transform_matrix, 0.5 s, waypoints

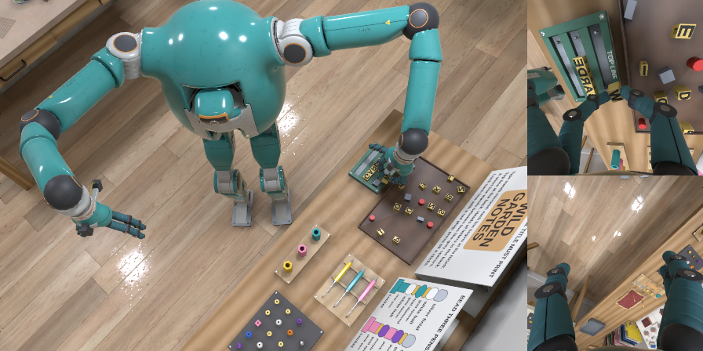R 529 -228 339, 0 0 -100, 0 100 0, 126, tips 0 -75 146, 12 74 147, -12 74 147. L 279 499 66, -8 -14 -99, 82 56 -14, 56, tips 0 15 145, 12 -103 128, -12 -13 148. Base. Camera 910 274 1361, -45 -11 -89, 0 99 -12
right matrix: -1.000 0.000 0.002 0.529 0.000 1.000 0.002 -0.228 -0.002 0.002 -1.000 0.339; gripper: 0.126; thumb: 0.000 -0.075 0.146; index: 0.012 0.074 0.147; middle: -0.012 0.074 0.147
left matrix: -0.569 0.818 -0.080 0.279 0.819 0.556 -0.140 0.499 -0.070 -0.145 -0.987 0.066; gripper: 0.056; thumb: 0.000 0.015 0.145; index: 0.012 -0.103 0.128; middle: -0.012 -0.013 0.148
base: 0.000 0.000 0.000

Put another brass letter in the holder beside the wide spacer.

right matrix: -1.000 0.000 0.001 0.529 0.000 1.000 0.000 -0.228 -0.001 0.000 -1.000 0.339
left matrix: -0.424 0.898 -0.121 0.261 0.903 0.407 -0.139 0.492 -0.076 -0.168 -0.983 0.049; gripper: 0.042; thumb: 0.000 0.010 0.143; middle: -0.012 -0.004 0.144
base: 0.000 0.000 -0.001
